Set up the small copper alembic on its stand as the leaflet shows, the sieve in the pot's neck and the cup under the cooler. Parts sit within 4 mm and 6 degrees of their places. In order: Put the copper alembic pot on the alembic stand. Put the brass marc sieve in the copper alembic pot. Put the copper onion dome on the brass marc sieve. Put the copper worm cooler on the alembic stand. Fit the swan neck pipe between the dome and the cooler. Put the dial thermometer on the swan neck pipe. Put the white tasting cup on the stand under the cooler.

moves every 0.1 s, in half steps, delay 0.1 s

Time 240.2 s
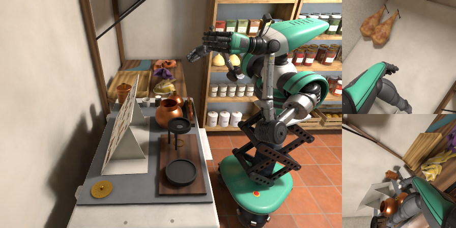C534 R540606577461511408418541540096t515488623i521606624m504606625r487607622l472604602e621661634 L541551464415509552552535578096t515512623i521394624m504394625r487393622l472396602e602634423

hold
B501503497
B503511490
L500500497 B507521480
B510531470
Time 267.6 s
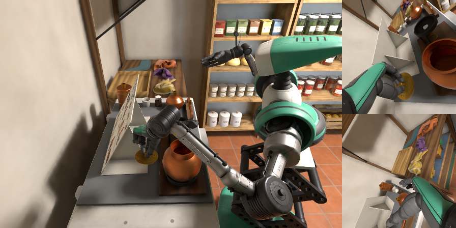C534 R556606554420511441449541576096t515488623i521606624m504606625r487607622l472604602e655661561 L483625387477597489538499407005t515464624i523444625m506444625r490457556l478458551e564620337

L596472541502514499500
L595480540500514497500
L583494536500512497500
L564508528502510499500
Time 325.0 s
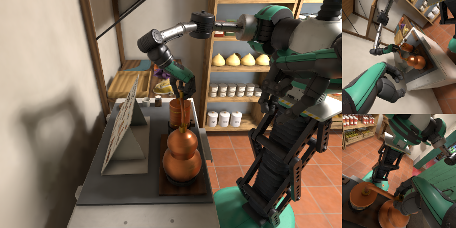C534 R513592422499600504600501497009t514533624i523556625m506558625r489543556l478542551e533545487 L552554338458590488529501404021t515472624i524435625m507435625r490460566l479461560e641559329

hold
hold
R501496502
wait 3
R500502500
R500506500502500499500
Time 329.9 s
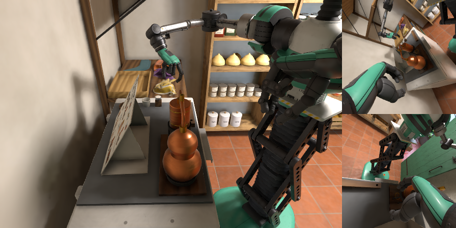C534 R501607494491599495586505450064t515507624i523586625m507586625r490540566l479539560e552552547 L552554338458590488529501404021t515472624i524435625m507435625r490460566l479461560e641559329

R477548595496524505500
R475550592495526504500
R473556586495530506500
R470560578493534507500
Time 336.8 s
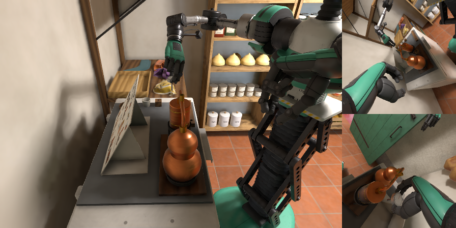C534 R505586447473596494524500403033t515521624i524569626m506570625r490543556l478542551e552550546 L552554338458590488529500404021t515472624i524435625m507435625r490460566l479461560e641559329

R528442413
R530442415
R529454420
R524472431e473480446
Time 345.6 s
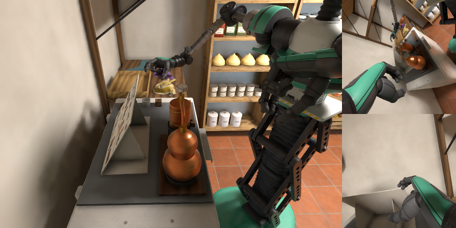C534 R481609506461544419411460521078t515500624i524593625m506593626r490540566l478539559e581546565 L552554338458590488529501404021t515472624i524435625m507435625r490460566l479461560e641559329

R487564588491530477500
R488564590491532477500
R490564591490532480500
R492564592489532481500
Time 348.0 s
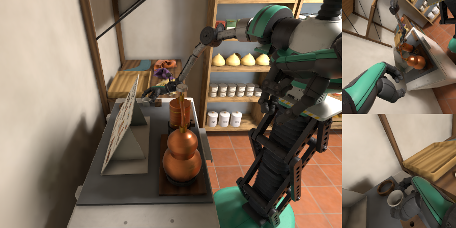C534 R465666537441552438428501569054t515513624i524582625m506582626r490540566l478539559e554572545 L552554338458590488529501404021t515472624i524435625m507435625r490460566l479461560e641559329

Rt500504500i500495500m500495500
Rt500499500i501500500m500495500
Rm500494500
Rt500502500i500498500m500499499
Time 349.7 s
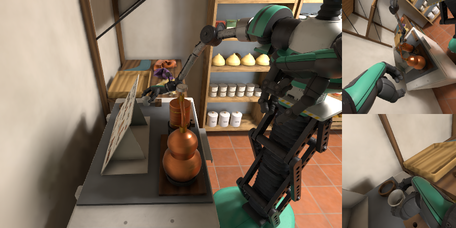C534 R465663537440552439429501570044t515517624i524577625m506575625r491541558l479541553e556569547 L552554338458590488529501404021t515472624i524435625m507435625r490460566l479461560e641559329

R560470437500514500500
R571476424498518501500r500501499
R574480417498518501500
R574486417498516501500
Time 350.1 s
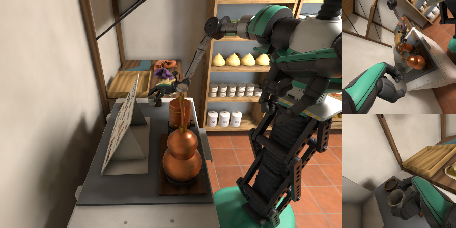C534 R476656525434552445436501577044t515517624i524577625m506575625r490542557l478542551e561562554 L552554338458590488529501404021t515472624i524435625m507435625r490460566l479461560e641559329

R572492416498516501500
R571496414498514501500
R571500414500512500500
R570504412498512501500e465534461
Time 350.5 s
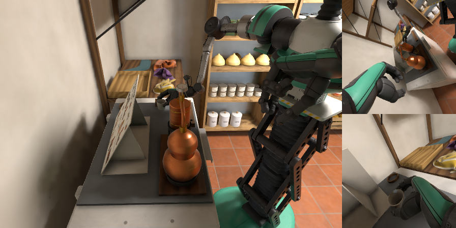C534 R491653508428551453446501584044t515517624i524577625m506575625r490542556l478542551e560563553 L552554338458590488529501404021t515472624i524435625m507435625r490460566l479461560e641559329

R570506410498514501500e456538450
R568504409498512501500e463550445
R569506411500512500500e485570452
R569508411500514500500e502588454
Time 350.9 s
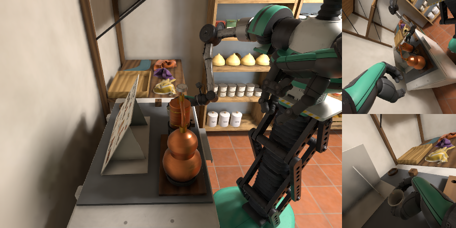C534 R506654490424551459454501589044t515517624i524577625m506575625r490542556l478542551e553570544 L552554338458590488529500404021t515472624i524435625m507435625r490460566l479461560e641559329

R569510411498518501500e511598447
R564510412498518501500e515598435
R552508425498516501500e517580438
R539506442498514501500e520562449
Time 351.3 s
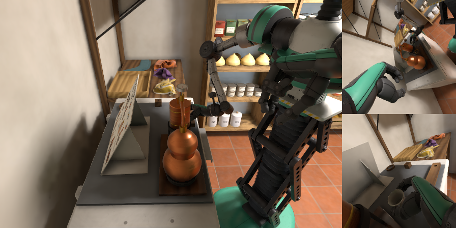C534 R520655472420551469465502594044t515517624i524577625m506575625r490542556l478542551e555590533 L552554338458590488529501404021t515472624i524435625m507435625r490460566l479461560e641559329

R534506448498512501500e534562458
R536506444498510501500e579586470
R540502439498516501500e631610462
R543500440500524503500e650604438
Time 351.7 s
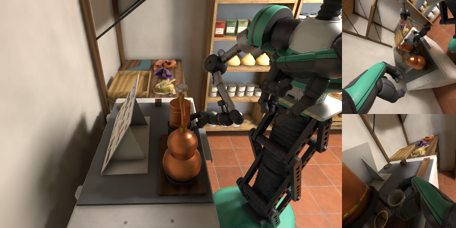C534 R528656460417550476474503596044t515517624i524577625m506575625r490542556l478542551e564605524 L552554338458590488529501404021t515472624i524435625m507435625r490460566l479461560e641559329

R531502443501526502500e624576418
R511506447500524503500e580546410
R491510460498518501500e547524429
R479512481e528512457
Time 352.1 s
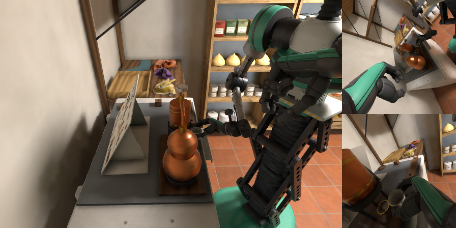C534 R533657449414550492493503600044t515517624i524577625m506575625r490542556l478542551e588622508 L552554338458590488529501404021t515472624i524435625m507435625r490460566l479461560e641559329

R479510495e515504484
hold
hold
hold
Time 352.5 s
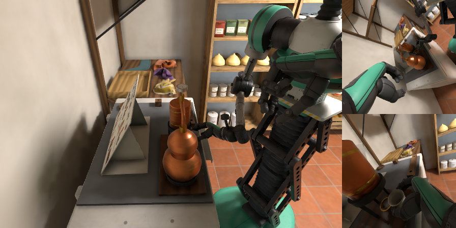C534 R530659446414550495496503600044t515517624i524577625m506575625r490542556l478542551e592623503 L552554338458590488529501404021t515472624i524435625m507435625r490460566l479461560e641559329

R497500500t501518497m500493499r500501499
R483498497e504502492
R469498495e507504483
R458498493
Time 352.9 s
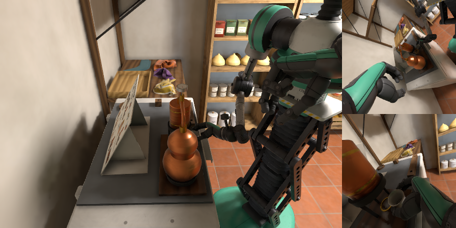C534 R528659446414550495496503600044t514517624i524577625m506575626r490543556l478542551e593623502 L552554338458590488529501404021t515472624i524435625m507435625r490460566l479461560e641559329

R454496494500500497500
R454496494
R458500496
R464502499
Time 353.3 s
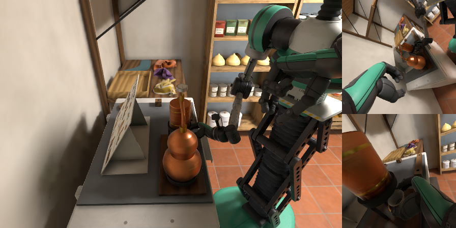C534 R519658445414551495496503600044t514517624i524577625m506575626r490543556l478542551e590623499 L552554338458590488529501404021t515472624i524435625m507435625r490460566l479461560e641559329

R473506500
R484508499
R494510499
hold
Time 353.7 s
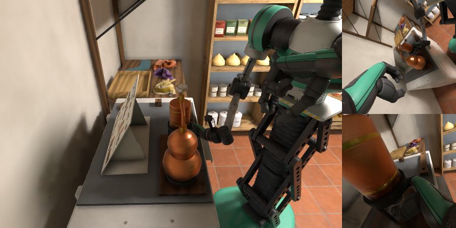C534 R513660444414551495496503600044t514517624i524577625m506575626r490543556l478542551e588623497 L552554338458590488529501404021t515472624i524435625m507435625r490460566l479461560e641559329

hold
Rt503517497m499492498
hold
Rt502513498i500493499m500494499
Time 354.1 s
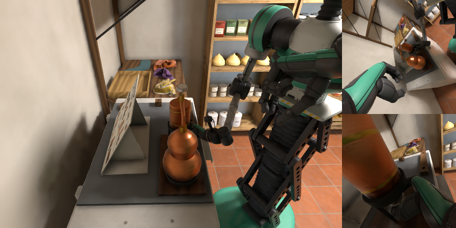C534 R513660444414551495496503600044t515517624i524577625m506575626r490543556l478542551e588623496 L552554338458590488529501404021t515472624i524435625m507435625r490460566l479461560e641559329

Rt500505500i500498500m500498500
R500500500t499500500i500501500m500501500
R500498500t499499500m500501500
R503498500t499498500i499502500m500502500
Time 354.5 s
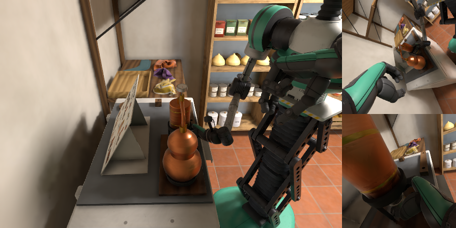C534 R513660444414551495496503600047t515515625i524578626m506577626r490543556l478542551e588623496 L552554338458590488529501404021t515472624i524435625m507435625r490460566l479461560e641559329

R518498502t500498500i500502500m500502500
R536498501t500495500i500505500m500507500r500499501l500499501
R553496501t500494500i500506500m500508500r500499502e519504513
R563490502r500498506l501498505e523504515
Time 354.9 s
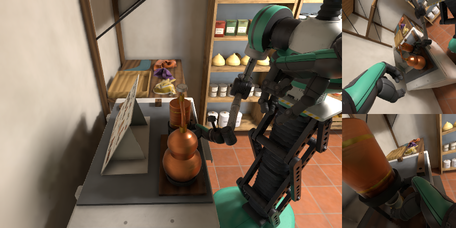C534 R518660445414551495496503600055t514512625i524582626m506581626r490542556l478541551e590623498 L552554338458590488529501404021t515472624i524435625m507435625r490460566l479461560e641559329

R568482502t501498500r500499504l501499504e528504519
R570472504t501499500r500499503l501498504e530502518
R567456504r500498503l501498503e541504515
R562440500r500498503l500499503e561504505
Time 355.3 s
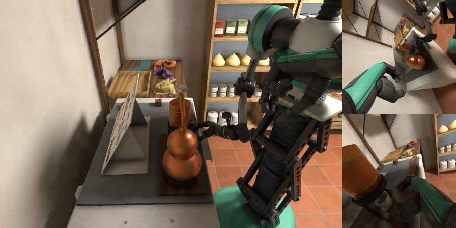C534 R532655445414551495496503600062t515508625i524585626m506586626r490541561l479539556e596624502 L552554338458590488529501404021t515472624i524435625m507435625r490460566l479461560e641559329

R552430500r500499503l500500502e569504497
R542426500e564500493
R528442502l500501501e555498490
R517460500r500501501e545496490
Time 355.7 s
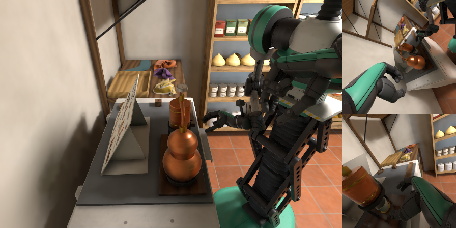C534 R543641446414552495496504600062t515508625i524585626m506586626r490539564l479538558e609624502 L552554338458590488529501404021t515472624i524435625m507435625r490460566l479461560e641559329

R507480500e524498492
Rr500501501e508500497
hold
hold
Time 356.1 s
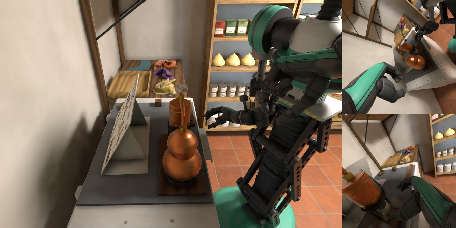C534 R544637446414551495497503600062t515508625i524585626m506586626r490540565l479539559e614624501 L552554338458590488529501404021t515472624i524435625m507435625r490460566l479461560e641559329

hold
hold
hold
hold
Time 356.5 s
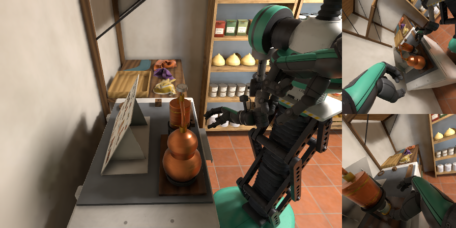C534 R544637446414551496497503600062t515508625i524585626m506586626r490540566l479539559e614624500 L552554338458590488529501404021t515472624i524435625m507435625r490460566l479461560e641559329

hold
hold
hold
hold
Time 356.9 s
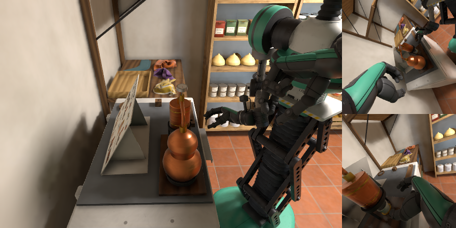C534 R544637446414551496497503600062t515508625i524585626m506586626r490540566l479539559e614624500 L552554338458590488529501404021t515472624i524435625m507435625r490460566l479461560e641559329

done
